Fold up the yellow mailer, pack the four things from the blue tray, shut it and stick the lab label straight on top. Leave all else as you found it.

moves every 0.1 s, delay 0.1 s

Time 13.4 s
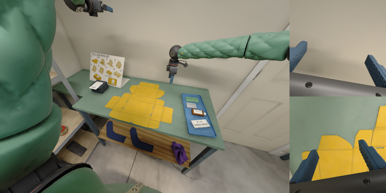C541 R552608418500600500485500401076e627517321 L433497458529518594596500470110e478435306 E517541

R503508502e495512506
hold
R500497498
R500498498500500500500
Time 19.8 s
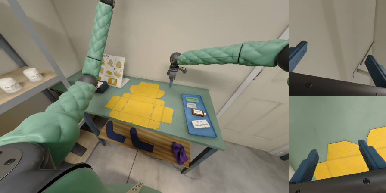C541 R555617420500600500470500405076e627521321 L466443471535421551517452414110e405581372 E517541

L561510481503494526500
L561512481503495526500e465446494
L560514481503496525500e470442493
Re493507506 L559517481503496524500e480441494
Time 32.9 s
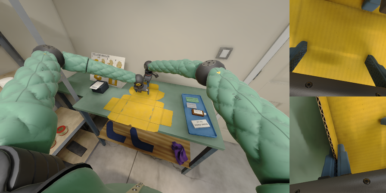C541 R508641448500600500469500405002e573549345 L494646429513591540595500469110e381539367 E517541

L494488497498500500460
L485468492496500498460e480488488
R500500498 L468468482492501495460e463489477
L453484471487503493460
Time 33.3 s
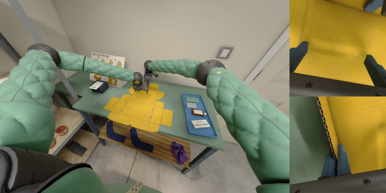C541 R508641447500600499470499405002e573549344 L490640427514592537595498469096e375536363 E517541

L447494468485503491460
L445496467485503490460
L446497468485503491460e452514458
L446497468484503491471e459513459
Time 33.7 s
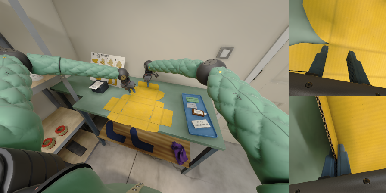C541 R508641447500600500470500405002e574548344 L469636415527595518592480468029e351539345 E517541

L446496468484503491500e463515459
L447498468485503492500e467516460
L455510473487503493500e479516473
L465522479490502494500e489513483
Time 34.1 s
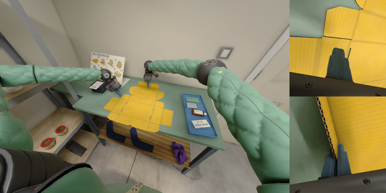C541 R508641447500600500470500405002e575549344 L446635402540592495587461470000e333545325 E517541

L482522488494501497500
R502496499 L495516496
R501479497502500499500 L500513499
R500459494505500499500e500474500 L500513498
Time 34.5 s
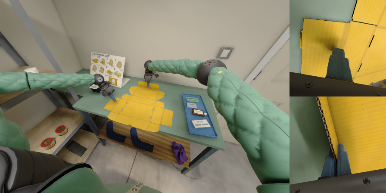C541 R509641447500600500469500405002e575549344 L436644396545588486584453473000e329548319 E517541

R497447488506500498500e505465497 L500508498
R495446483506500497500e506464495
R494450479506500498500
R492452475506500498500
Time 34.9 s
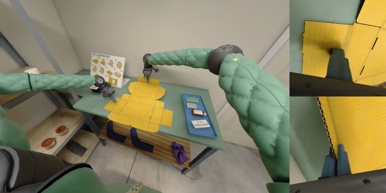C541 R507622444503600508469509405002e581531342 L435647397545588486584453473000e329549321 E517541

R491455470507500498500
R489457465509499498500
R488461459512499497500
R487466456515500495500e498451482
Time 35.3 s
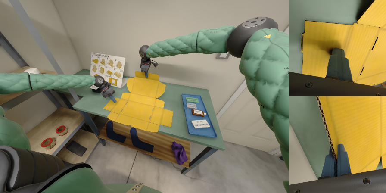C541 R503602431507598520470521407002e588511336 L435647397545588485584453473000e329549321 E517541

R485470450516500495500e491449480
R483475446516500495500e487454481
R483482445515499495500e482462483
R483488442514499495500e476466485 L500507498500500501500
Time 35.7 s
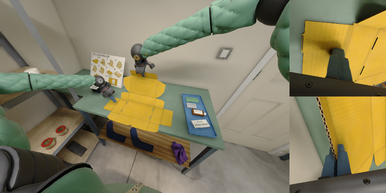C541 R496589411514589544472546416002e587486326 L435646398545588486584453473000e329549321 E517541

R483496442512500496500e473475489
R483502443510500497500e471482493
R483510442509500497500e466489497
R484516444509499497500e461496501
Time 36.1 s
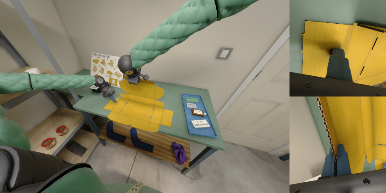C541 R488587386520576562476565428002e575471319 L436647398545588486584453473000e330549322 E517541

R484523447509499497500e456504505
R485530451508500497500e451512509
R487535456508500497500e447519512
R489539461508499497500e452532519
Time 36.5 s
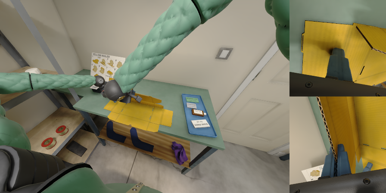C541 R481595362524564573480577439002e556469319 L436646398545588486584453473000e330549322 E517541

R492541467508499497500e471555532
R493542473507500497500e487574541
R494537477506500498500e493576537
R496526484e496555524
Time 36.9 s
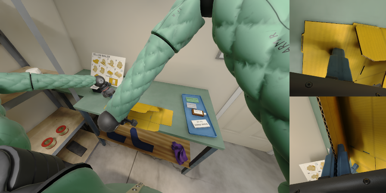C541 R477611347525552581484585450002e542489331 L436647399545588486584453473000e331549323 E517541

R498511491499500500500e509536515
R501492502494501502500e533517510
R504479511490500503500e547500504
R507473516488500504500e549490498
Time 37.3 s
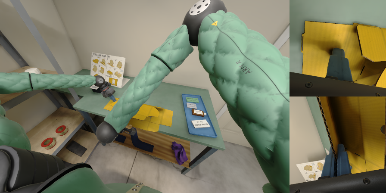C541 R475616343526552581484585450002e547504337 L436646398545588485584453473000e330549322 E517541

R507474518488500504500
R508475521488500504500
R508476524488500504500
R508477525488501504500
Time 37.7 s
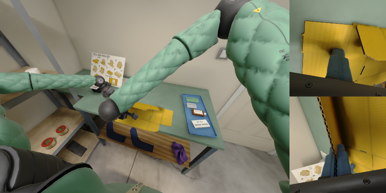C541 R478605351522567571480574436002e567498335 L436646398545588486584453473000e330549322 E517541

R509479525488501504500
R510480528487500504500
R510482529486500504500
R511484530486501504500
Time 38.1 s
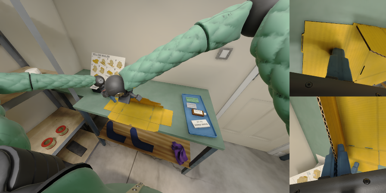C541 R481595362518580558476560424002e584496332 L436646398545588486584453473000e330549322 E517541

R511485530486501504500
R511488531486500504500
R511491532487500504500e515519503
R511492532487501504500e511519504
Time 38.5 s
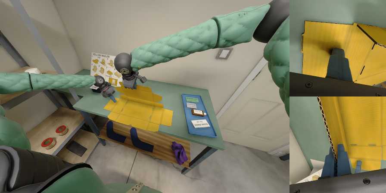C541 R485588375513591540473542413002e596501331 L435647398545588485584453473000e330549322 E517541

R511494532486501505500e509522505
R511496531487500504500
R511499531488500504500
R511500531488501504500
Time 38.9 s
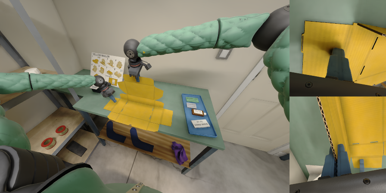C541 R489585388507597522471523407002e601507332 L435646398545588485584453473000e329549322 E517541

R512502533486501505500
R515506543482500506500
R516509545482500506500
R510507527489500504500
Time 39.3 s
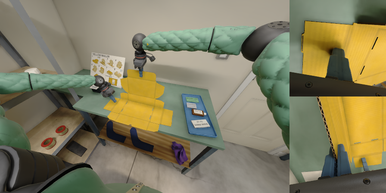C541 R494585404501600500470500405002e600518335 L435646398545588486584453473000e329549322 E517541

hold
R501500498
hold
hold
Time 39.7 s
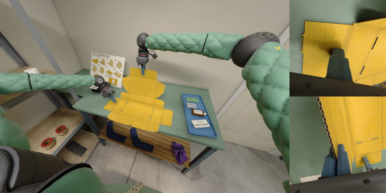C541 R496587410498600491470490405002e597523337 L435646397545588485584453473000e329549321 E517541

R501501500500500501540
R501501499500500501540
R501501499500500501540
R501499499500500500540
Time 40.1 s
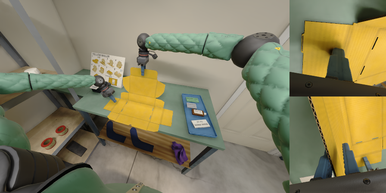C541 R496587411497600491470490405030e598524337 L435646397545588486584453473000e329549321 E517541

R500498499500500500531
hold
R501494499
R502472498
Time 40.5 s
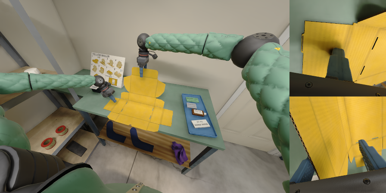C541 R496587411497600491470490405076e597524337 L435646397545588486584453473000e329549321 E517541

R503453494501500500500 L502503497
R504470473504500498500e511479491 L508484495501500502500
R504503451507500497500e523488489 L519466492501500503500
R505520441508500498500e526495489 L537469487502500505500
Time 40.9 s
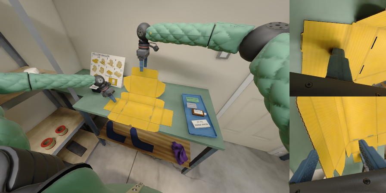C541 R497575405498600493470493405076e601515333 L437644396544589486584454473000e329548320 E517541

R506525440508500498500 L552485482502500507500
R506529441508500498500 L559495480502500508500
R504529443508500498500 L556500481502500507500e537488544
R501531443508500497500 L548511484502500505500e537492541
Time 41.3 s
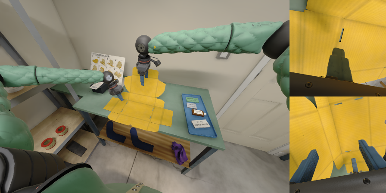C541 R499586381502600507470507405076e613512328 L456636390535593488588463472000e337544331 E517541

R501533445508500497500 L536521487502500504500e535499536
R500538449508500497500 L519521492
R499543455508500497500 L506516496
R496552461508500497500 L500514498500500500500
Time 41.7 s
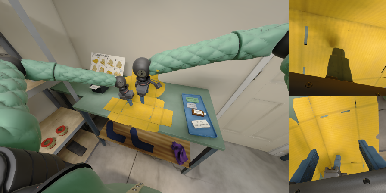C541 R499601357506598520470521407076e614511326 L472644384529595490591469471000e348542344 E517541

R495555469508500498500 L500512499
R495558475508500498500e473532519 L500509500
R496554480508500498500e471531517
R497533487505500498500e481522511 Le505503506
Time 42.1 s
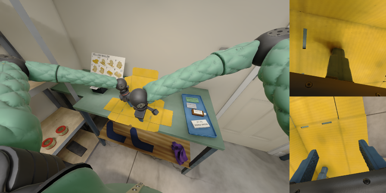C541 R497626344510594532471534410076e605521334 L472647385529595491590469471000e350544346 E517541

R500509496
hold
hold
hold
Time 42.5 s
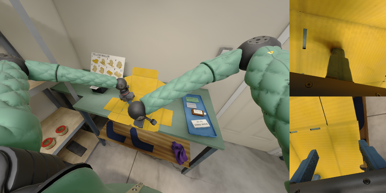C541 R496634341512592536472538412076e600526337 L472647385529595490590469471000e350543346 E517541

hold
hold
R501498499
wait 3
R500514499
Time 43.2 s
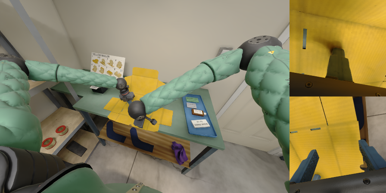C541 R496634341512593536472538412076e601526337 L472646385529595490590469471000e350543346 E517541

R501528499
R501529500
R502521502e497517503
R503510505e500506501
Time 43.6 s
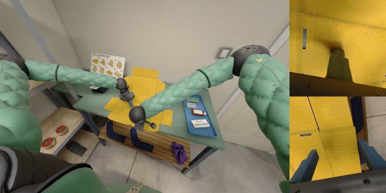C541 R496645341512593536472538412076e599533338 L472646385529595490590469471000e350543346 E517541

R503500508
R503491506498500501500
R502484505496500502500
R502480506494500503500
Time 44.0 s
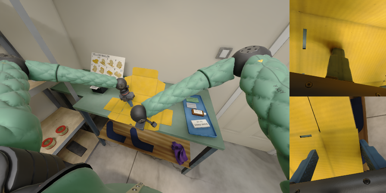C541 R498644344511594533472535411078e601534338 L472647386529595490590469471000e350543346 E517541

R502479508491500503500
R503480511489501504500
R504481513488501504500
R505483516489500504500e517500493
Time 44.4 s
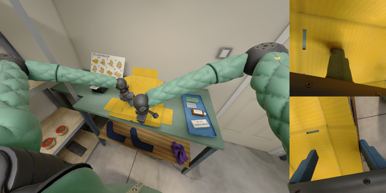C541 R498637347507598519471520406078e608530335 L472647386530595491591469471000e350543346 E517541

R505487519490500504500e513503495
R506492521494501503500e511504496
R507496522
R508497522
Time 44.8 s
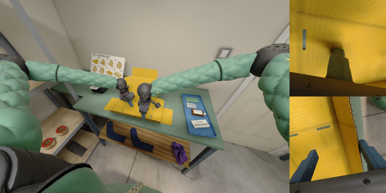C541 R501633355502600505470506405077e614530332 L472647386530595491590469471000e350543346 E517541

R508498522
R508502521
R508506521
R507511520
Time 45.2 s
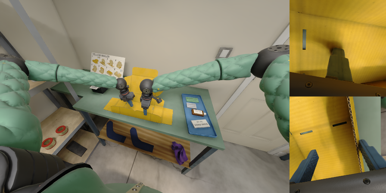C541 R504633364502600506470506405077e616531331 L472647386530595491590469471000e350543346 E517541

R506513517
R504510510
R502503501
R499494492
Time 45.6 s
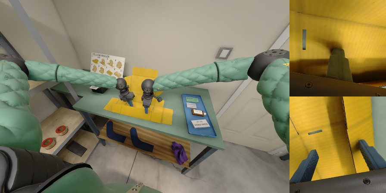C541 R505637370501600505470506405077e616535332 L472647386530595491590469471000e350543346 E517541

R497488485
R495486479
R494486476500499500500e497490500
R497475474500493500500
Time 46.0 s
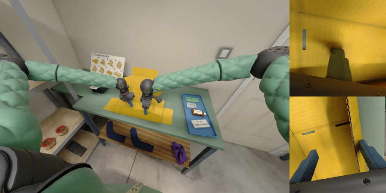C541 R503633363502600506470506405077e616532331 L472647385530595491590469471000e350543345 E517541

R504465475500486500500
R515473483500477500500
R525490494500469500500
R530498500500465500500
